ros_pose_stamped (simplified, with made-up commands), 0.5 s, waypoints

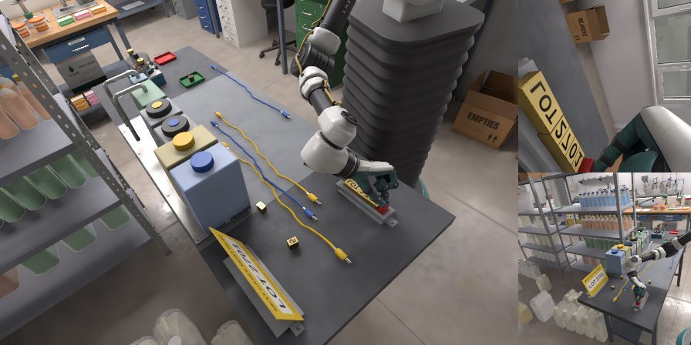R 479 -367 60, 60 22 -77, -35 94 0, 0, tips 15 41 124, 17 53 126, 6 44 69, -10 41 60, -21 40 55. Base. Camera 834 -702 685, -67 8 -74, 27 95 -14
pose: {position: {x: 0.4791, y: -0.3670, z: 0.0604}, orientation: {x: -0.164, y: 0.926, z: 0.062, w: 0.333}}
gripper: {position: 0.0000}
thumb: {thumb_x: 0.0146, thumb_y: 0.0407, thumb_z: 0.1243}
index: {index_x: 0.0165, index_y: 0.0535, index_z: 0.1258}
middle: {middle_x: 0.0065, middle_y: 0.0439, middle_z: 0.0686}
ring: {ring_x: -0.0100, ring_y: 0.0413, ring_z: 0.0604}
little: {little_x: -0.0212, little_y: 0.0403, little_z: 0.0548}
base: {forward: 0.0000, left: 0.0000, turn_left: 0.000}

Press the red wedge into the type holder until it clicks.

pose: {position: {x: 0.4787, y: -0.3658, z: 0.0634}, orientation: {x: -0.165, y: 0.927, z: 0.059, w: 0.331}}
gripper: {position: 0.0161}
thumb: {thumb_x: 0.0147, thumb_y: 0.0247, thumb_z: 0.1243}
index: {index_x: 0.0155, index_y: 0.0685, index_z: 0.1258}
middle: {middle_x: 0.0065, middle_y: 0.0439, middle_z: 0.0746}
ring: {ring_x: -0.0099, ring_y: 0.0397, ring_z: 0.0649}
little: {little_x: -0.0211, little_y: 0.0387, little_z: 0.0592}
base: {forward: 0.0001, left: 0.0001, turn_left: 0.000}
